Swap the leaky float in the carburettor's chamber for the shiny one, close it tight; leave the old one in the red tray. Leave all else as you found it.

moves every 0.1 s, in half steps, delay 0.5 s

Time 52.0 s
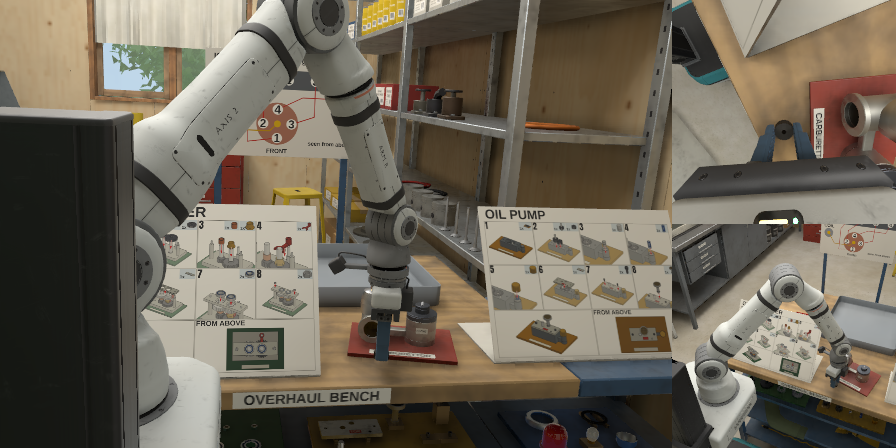C512 R524615495500600500508500600025e488479459

hold
R500502500500500500512
hold
hold
hold
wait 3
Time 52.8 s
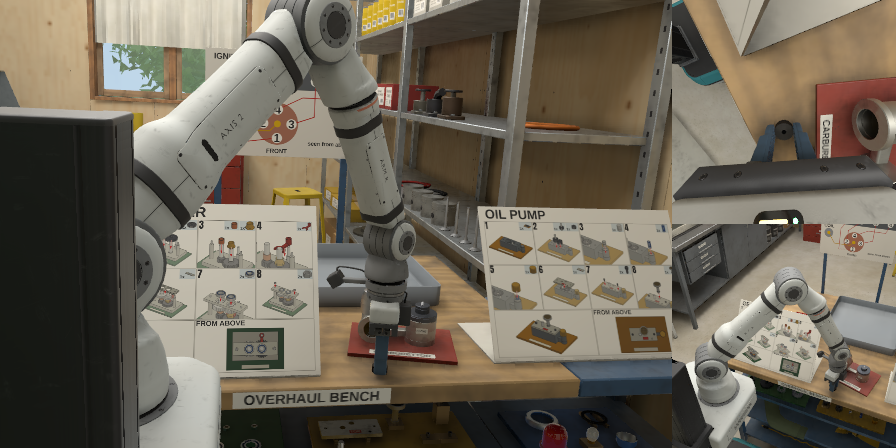C512 R524618495500600500508500600025e489481460

hold
R504472504500502500500
R509446513500504500504
R525430536500510500500
R542432557500514500500
R555436574500514500500
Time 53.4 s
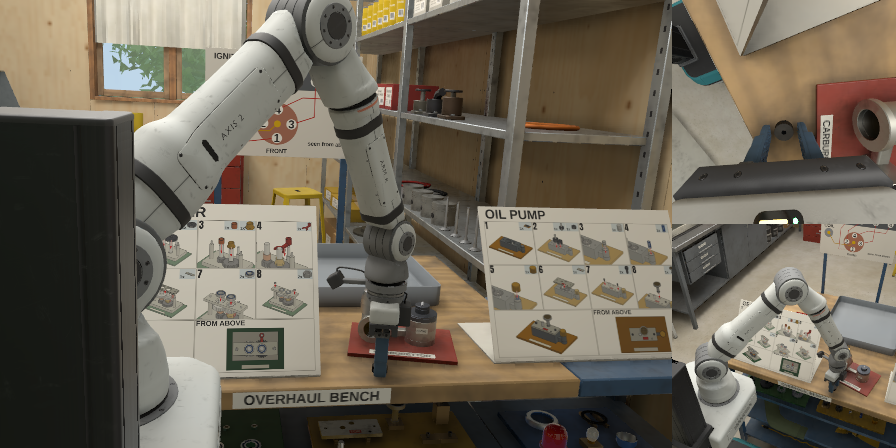C512 R524619495500600500508500600037e489481460

R556442578500514500500
R558446580500514500500
R556454578500514500500
R545472565500512500500
R533488547500508500500
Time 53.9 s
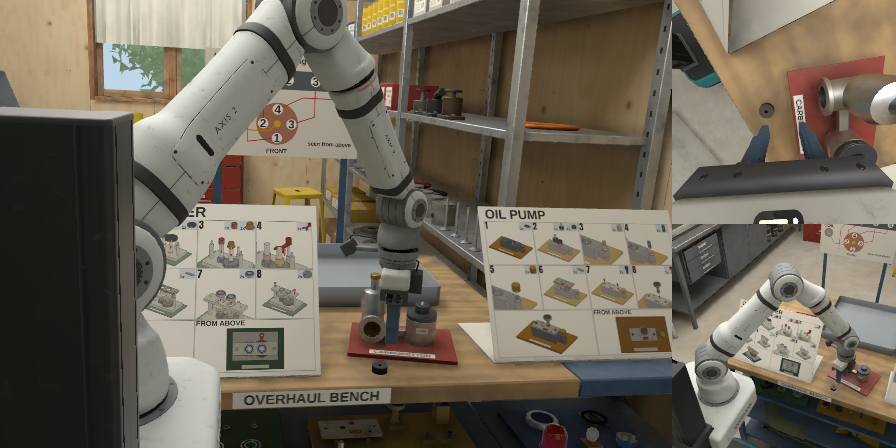C512 R532603506500600500517500599041e487478458

R518498525
hold
hold
hold
hold
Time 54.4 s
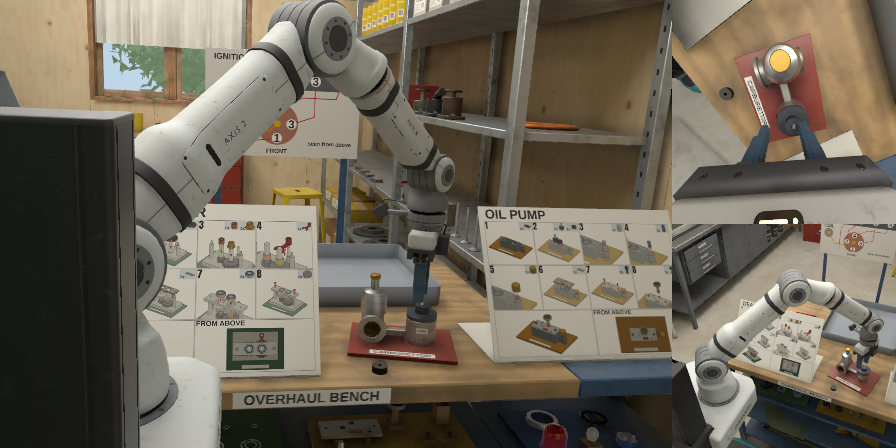C512 R544593523500600499527501596041e491486465

R500518500500500500495
R500534500
R500540500
R500532500
R500522498
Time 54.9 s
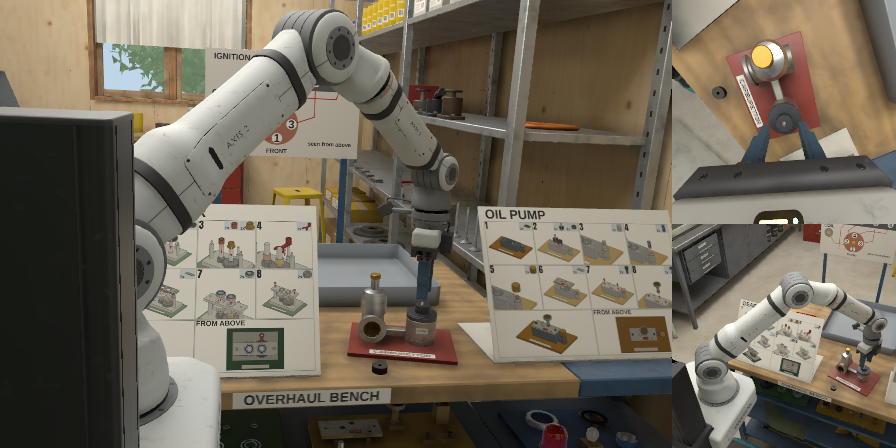C512 R545593525500600500527500596041e491487466

R500516500
hold
hold
hold
R500504500500500500483
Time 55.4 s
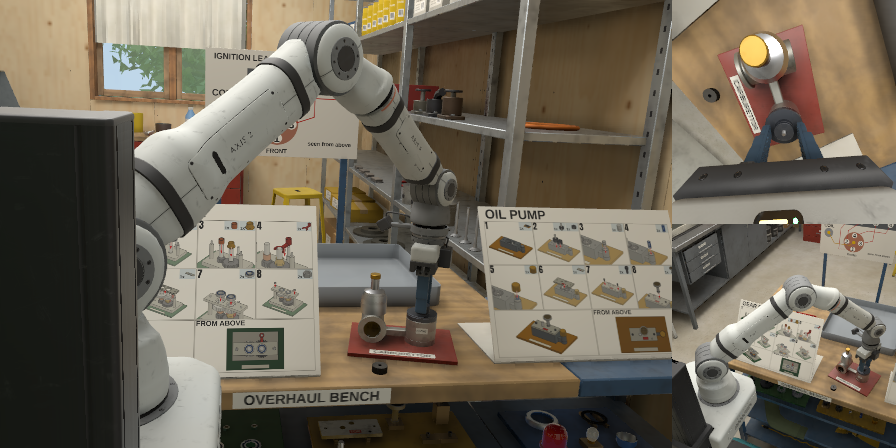C512 R545601525500600499527501596036e493491468

hold
hold
hold
hold
hold
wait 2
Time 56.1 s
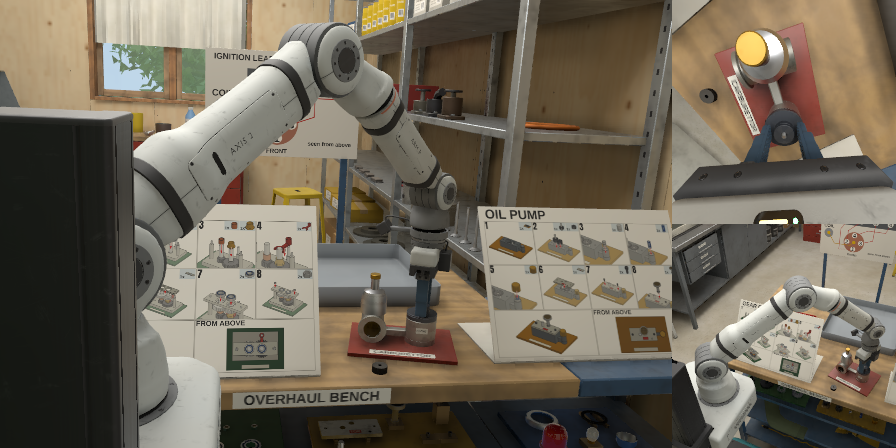C512 R545602525500600500527500596028e493491468

R500478500
R500454500
R500436500
R500434502
R496434522500504500500
R493434544500508500500
R487440569500510500500
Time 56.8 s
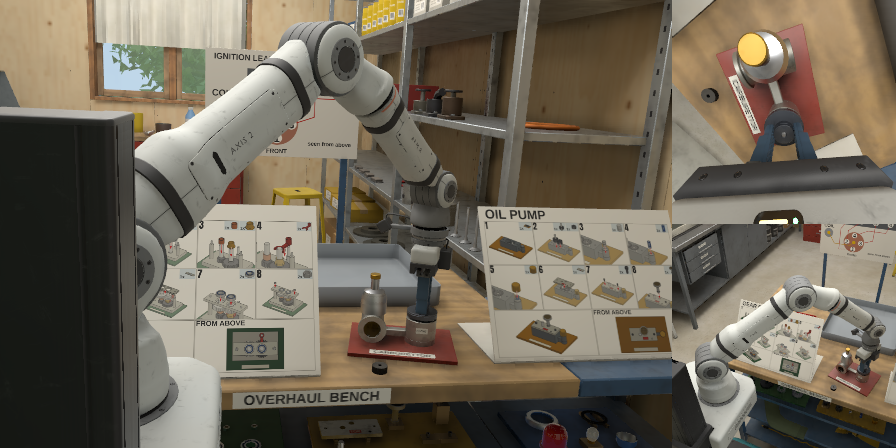C512 R545598525500600500527500596026e492489467

R486450585500510500500
R485478591500510500500
R486510585500508500500
R489552565500508500500
R492584548502510500500
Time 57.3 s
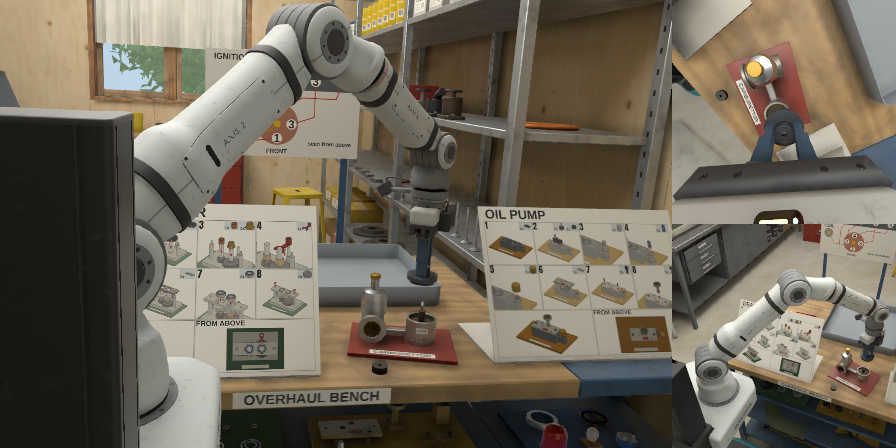C512 R544581533500600500532500595026e488486467

R496602530502510500500
R497604516502510500500
R498598506500508500500
R500586502500508500500
R500566502
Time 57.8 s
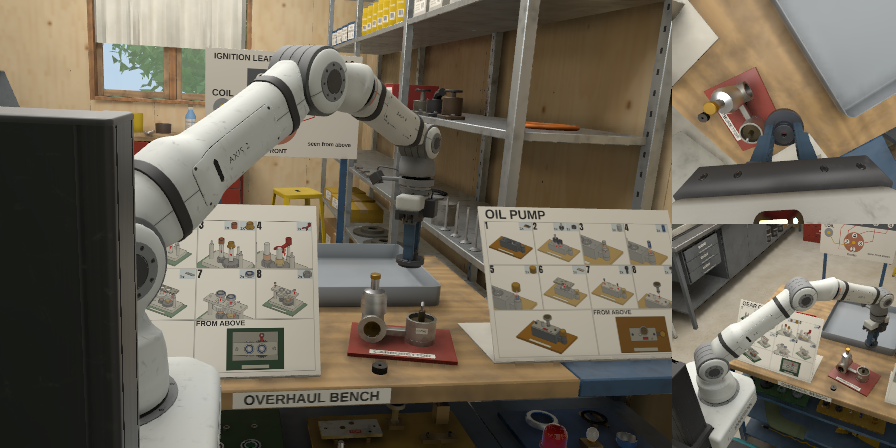C512 R540587552500600499540501592026e489501479

R500548500
R500530500
R500518500
R500508500
hold
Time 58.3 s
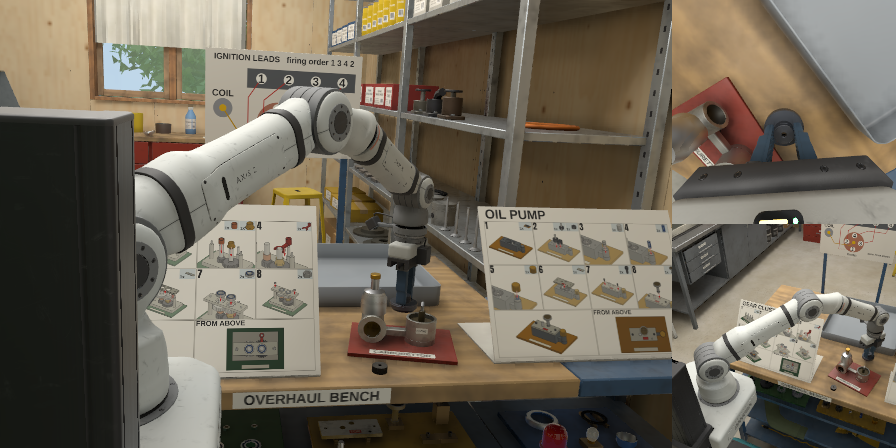C512 R540611554500600499546501589026e492514485

hold
R500502498
R500500498500500500511
R500498498
hold
hold
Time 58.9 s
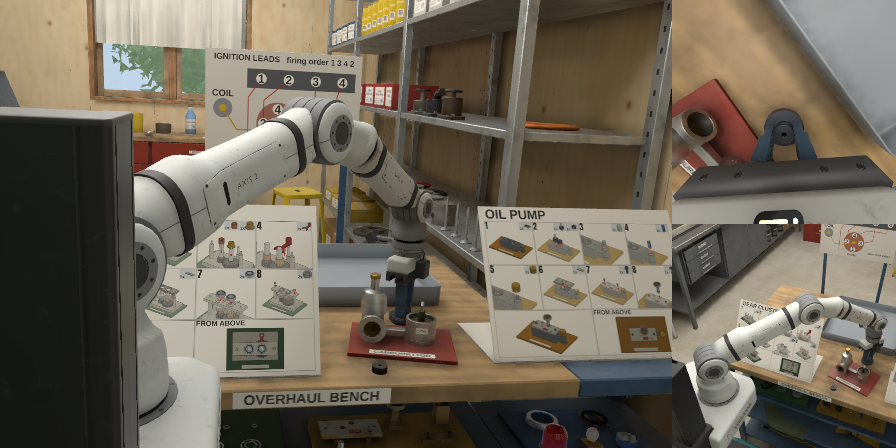C512 R540615555500600500546500589026e492516485

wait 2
R500480498
R502458494500500500488
R506444472
R508444448
R511444429
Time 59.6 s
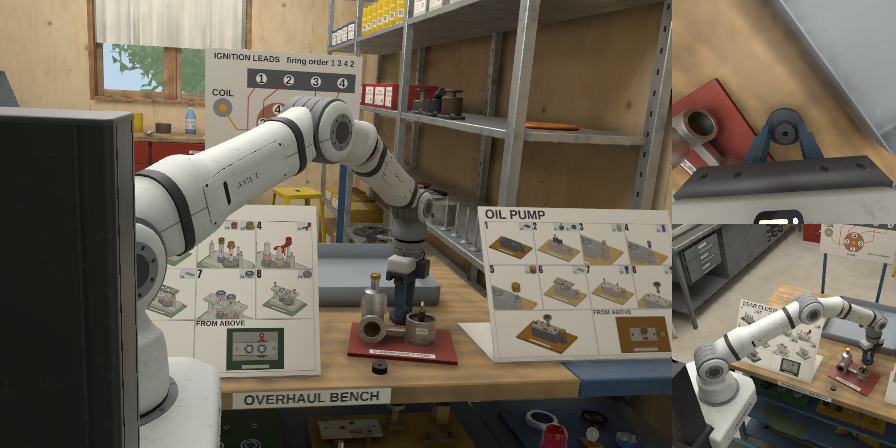C512 R540615554500600500546500589037e492516485

R512444417
R515448411
R514454413
R511472429
R508488448
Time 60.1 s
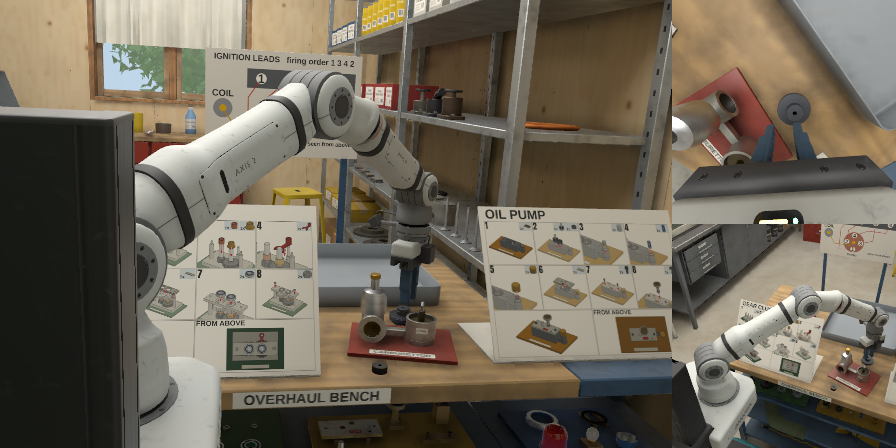C512 R541602545500600500546500589025e491502478

R504500474
hold
hold
hold
R500500500
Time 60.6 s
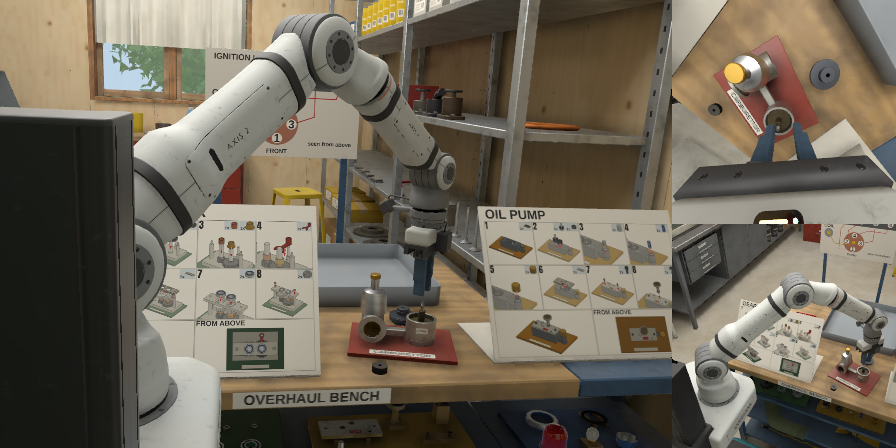C512 R545593526500600501546499589025e491487466

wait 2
R500522500500500500496
R500542500
R500550500
R500540500
R500526500
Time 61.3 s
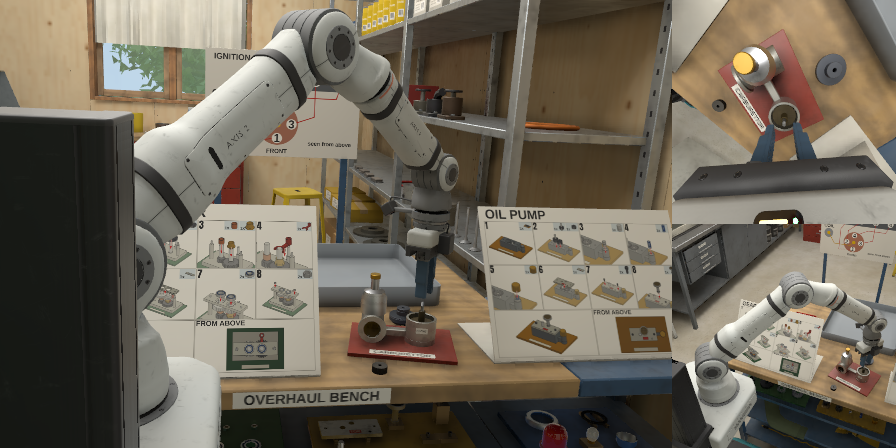C512 R545593525500600500546500589025e491487465

R500516500
R500508500
hold
hold
R500498500500500500487
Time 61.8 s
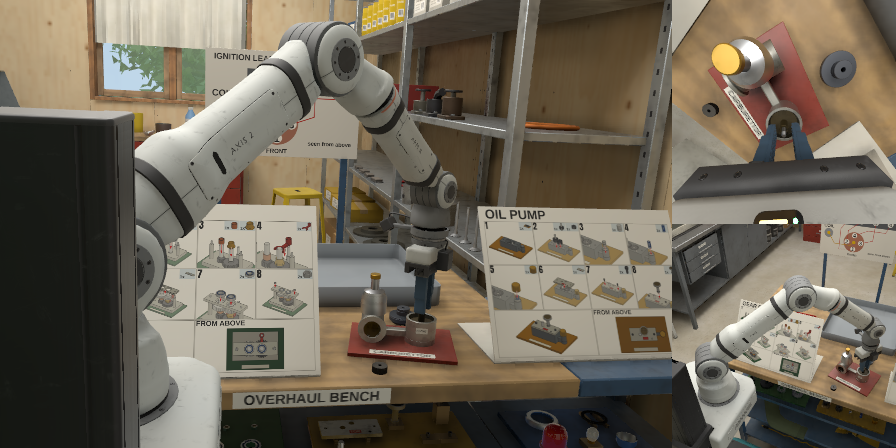C512 R545603525500600500546500589021e493491468

hold
R500500500
hold
hold
hold
R500500500500500500506
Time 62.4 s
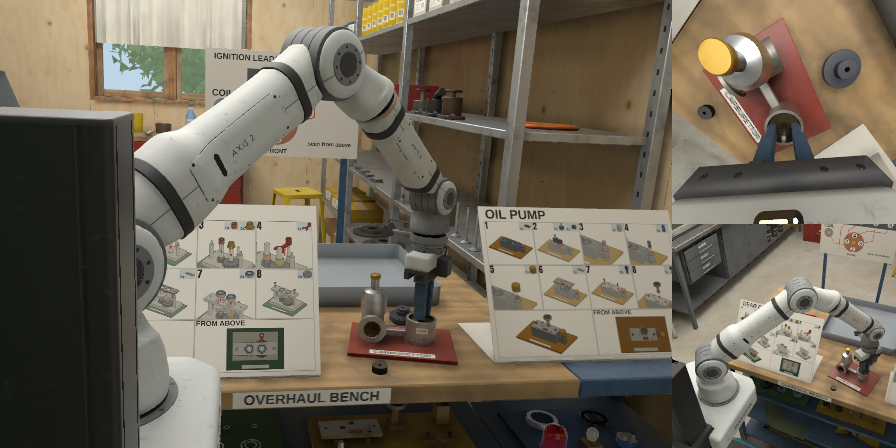C512 R545604525500600500546500589017e494492468

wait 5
R500474500
R500450500
R500432498
R500432500
R500432500
R496436504
R479446516
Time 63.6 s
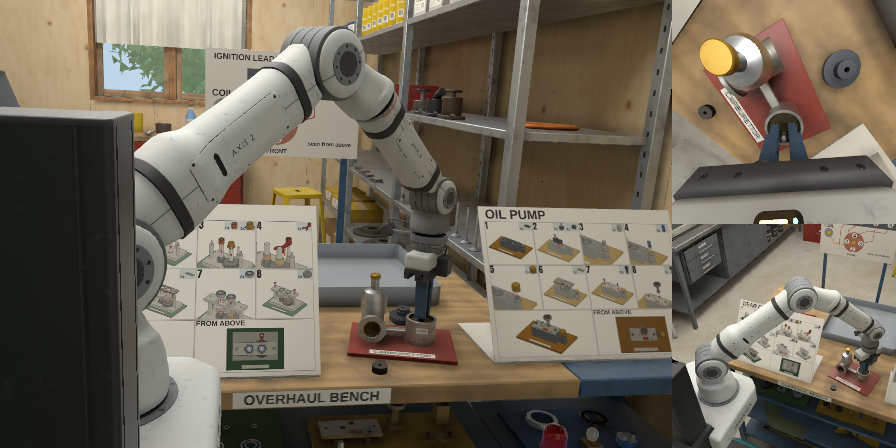C512 R545601525500600500546500589012e492490467

R459460533
R436476551
R419490564
R413502570
R413506570
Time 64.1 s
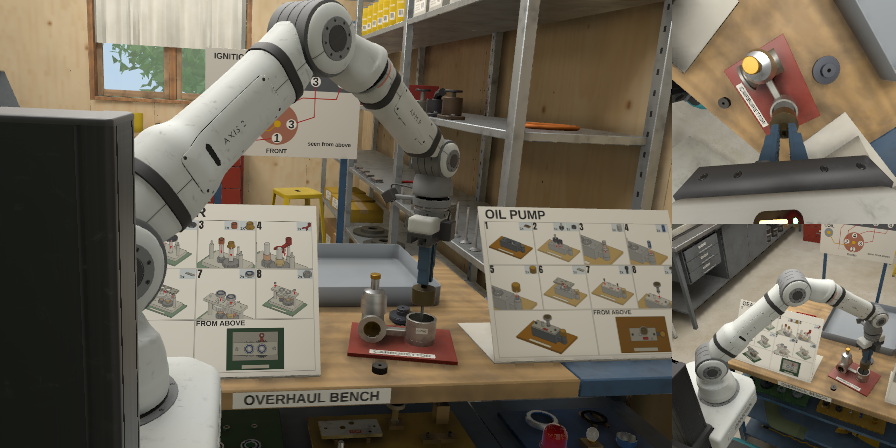C512 R545584525500600500546500589012e488483464

R413508570
R411510568
R407512563
R407514561
R406512557
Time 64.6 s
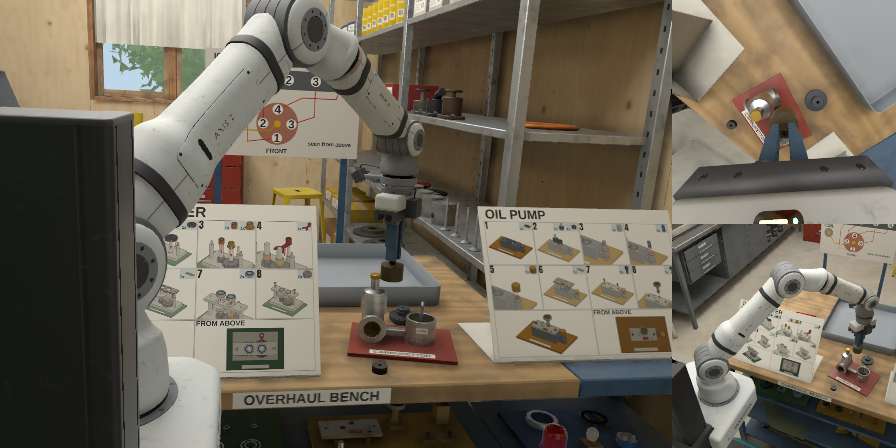C512 R526580540500600500546500589012e478482471

R404514555
R400514551
R398516547
R397514543
R397514539
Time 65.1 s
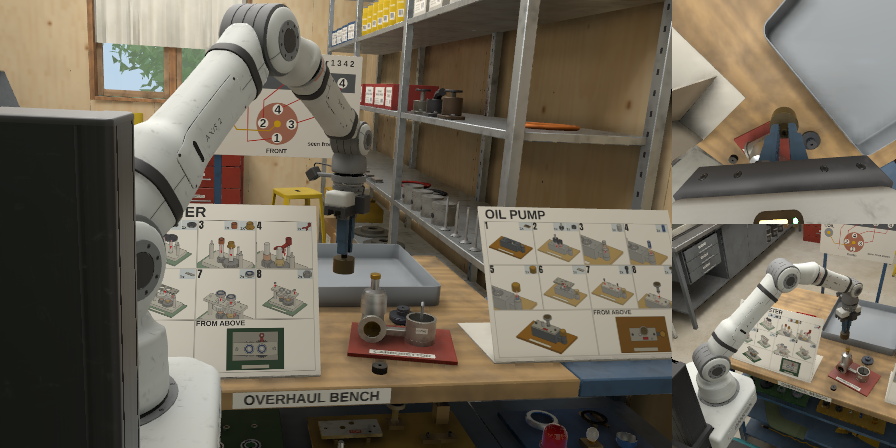C512 R502583557500600500546500589012e467486480

R395516536500500500500
R395518534
R393520530
R396520528
R395524530
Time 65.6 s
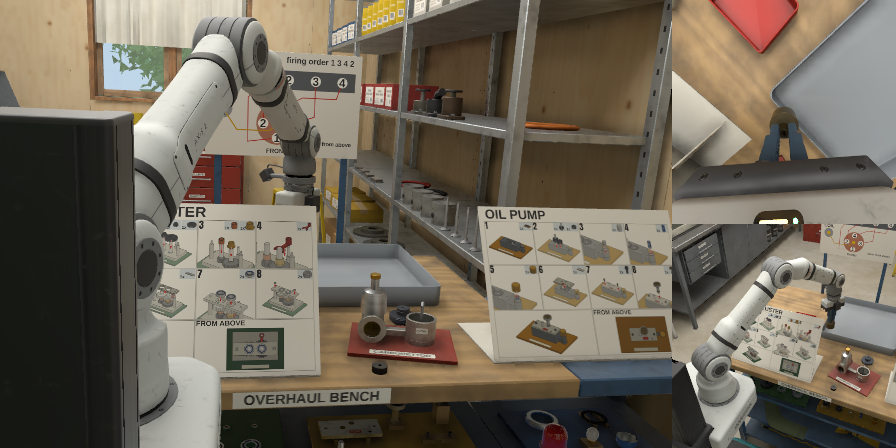C512 R476587569500600500546500589012e455490487

R402530529
R424532521
R453530513
R478520504
hold
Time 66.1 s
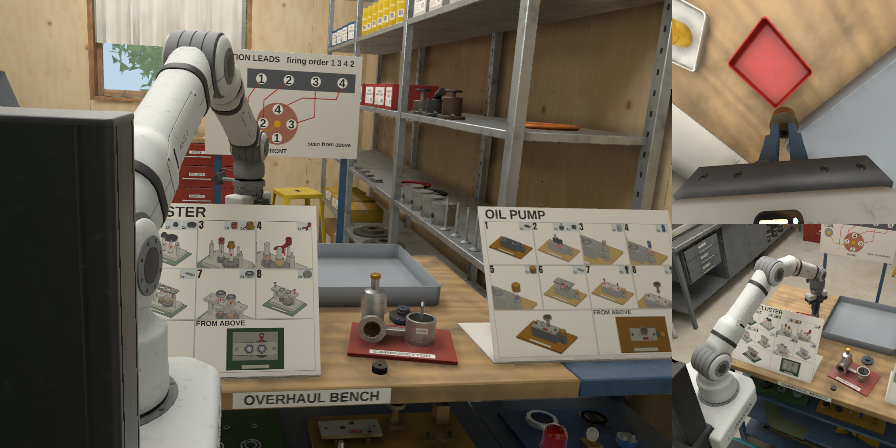C512 R448592577500600500546500589012e442496493

R500500500
R502500500
hold
hold
hold
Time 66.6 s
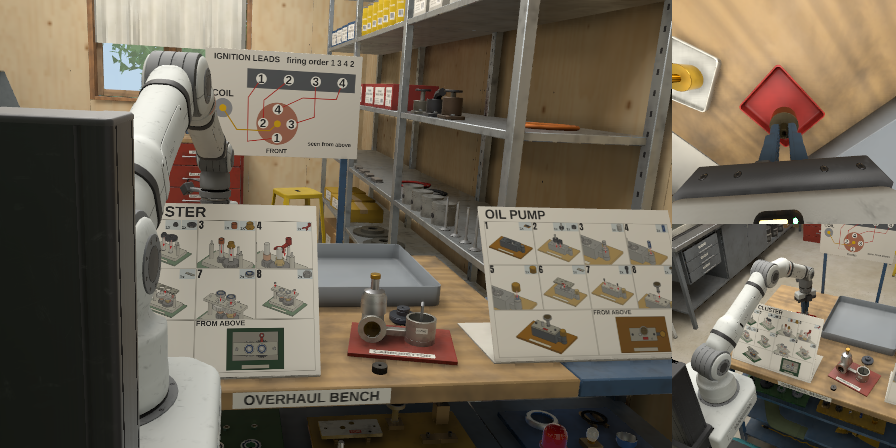C512 R433599581500600500546500589012e436502496

hold
hold
R500518498
R498536496
R498540498
R500530500
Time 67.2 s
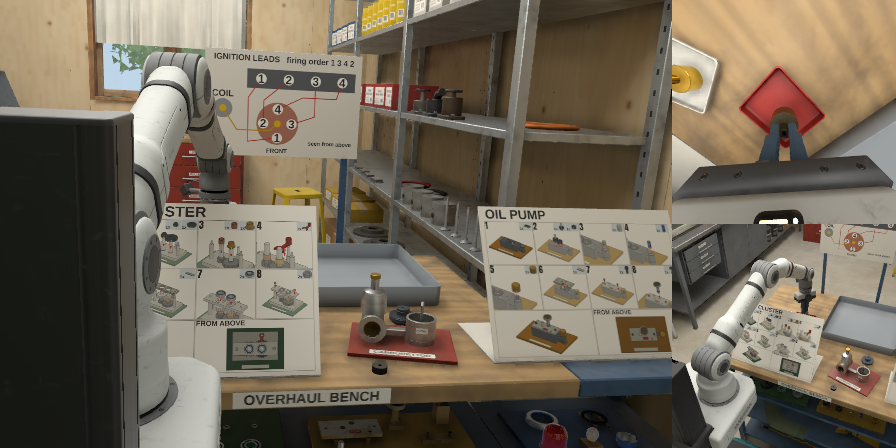C512 R434599581500600500546500589012e436502496

R500522500
R500516498
R500506500
hold
hold
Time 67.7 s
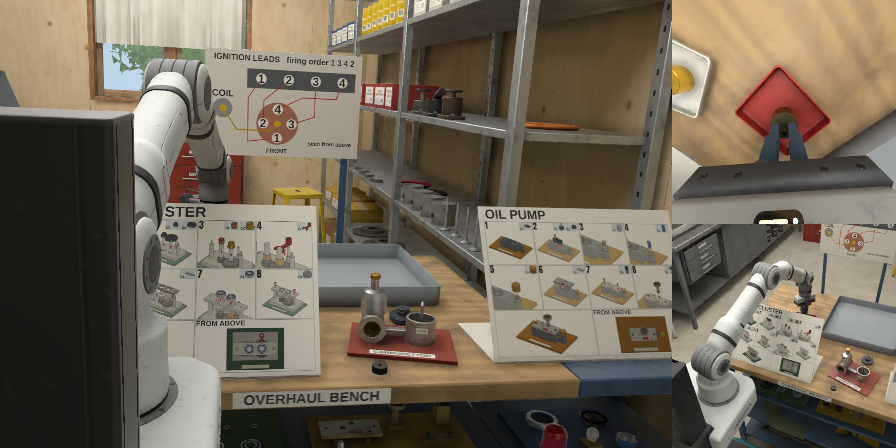C512 R433606581500600500546500589012e436505498

R500500500
hold
hold
hold
R500500500500500500511
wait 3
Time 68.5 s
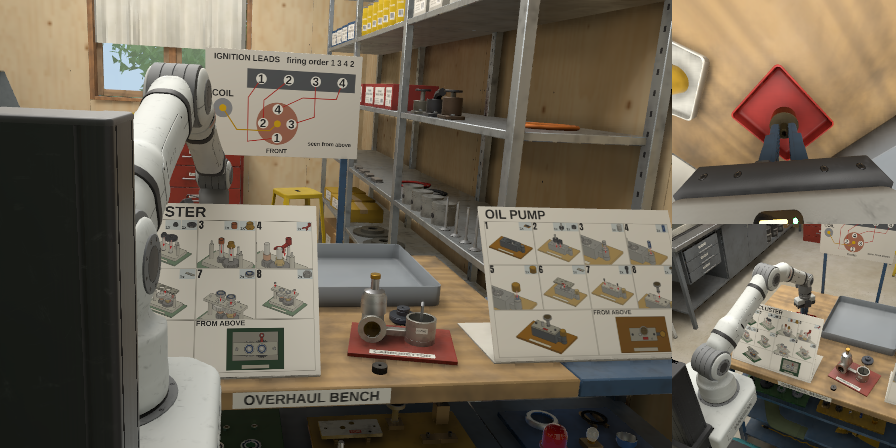C512 R433608581500600500546500589012e436506498

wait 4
R498480498
R492462495500500500503
R471460480
R449474460
R428482447
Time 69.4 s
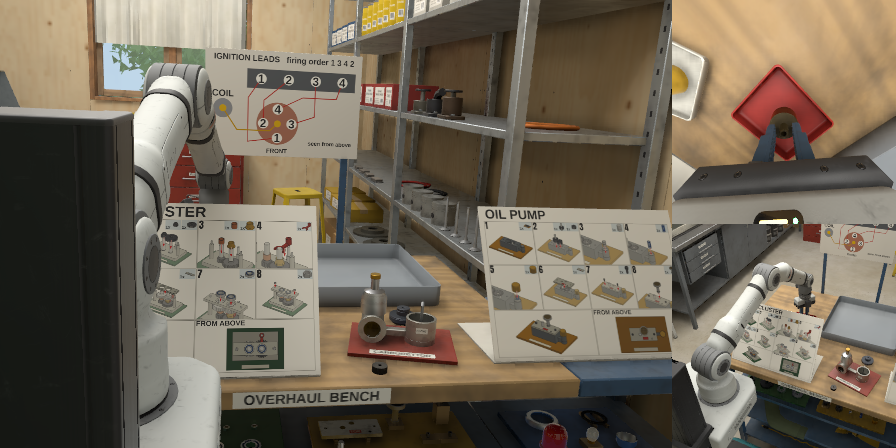C512 R433608581500600500546500589023e436506498

R418486440
R414490436
R412494435
R414496438
R418500440
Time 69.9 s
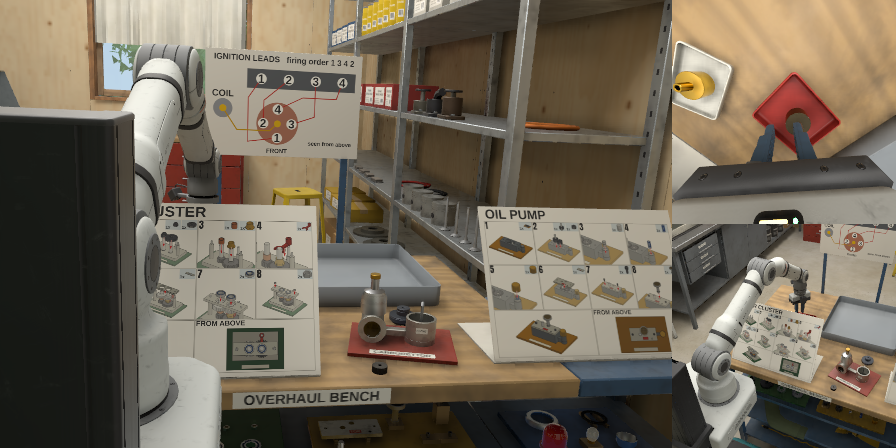C512 R424601574500600500546500589026e431496493

R437508453
R456512469
R479510484
R492504493
R500502498
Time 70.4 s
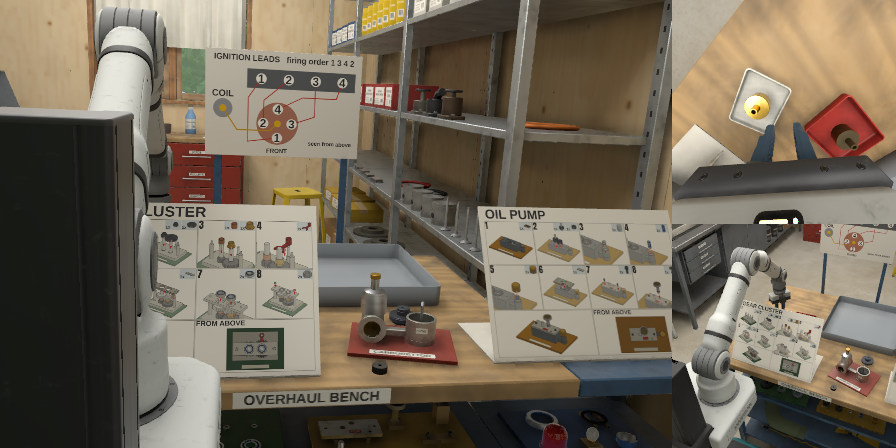C512 R402600558500600500546500589026e420486484

hold
hold
hold
R500518498500500500496
R498536498
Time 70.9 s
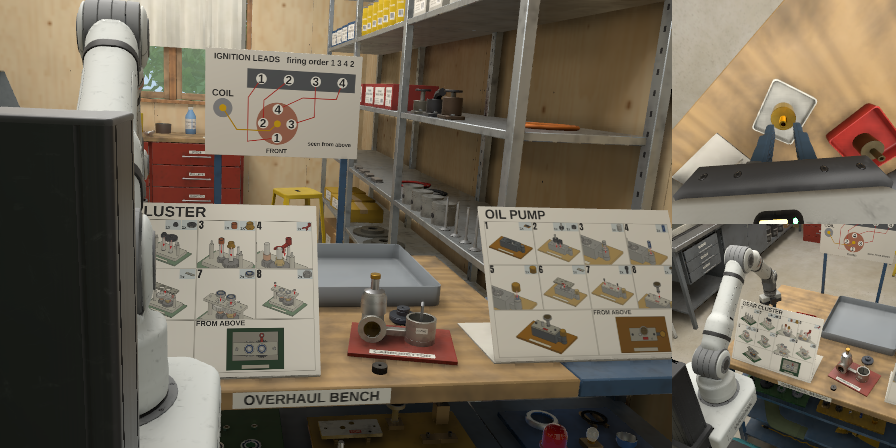C512 R396601553500600500546500589026e416485482

R498536500
R500520500
R500508498
hold
hold
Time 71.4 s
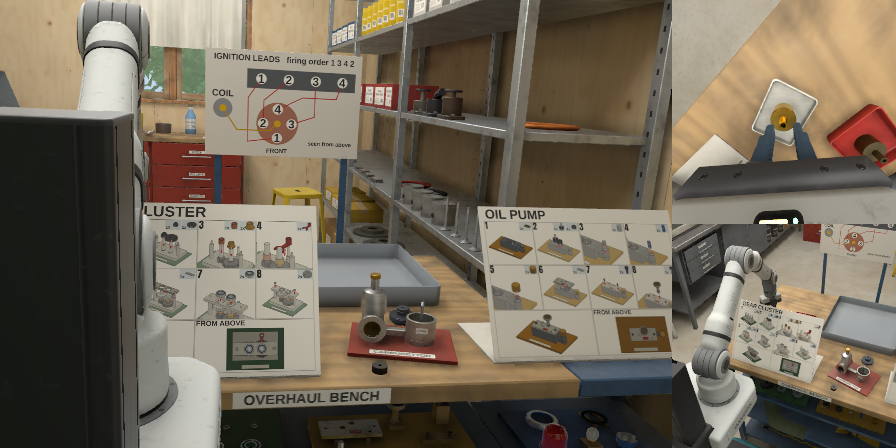C512 R396605553500600500546500589022e416487484

R500498500500500500487
hold
hold
hold
hold
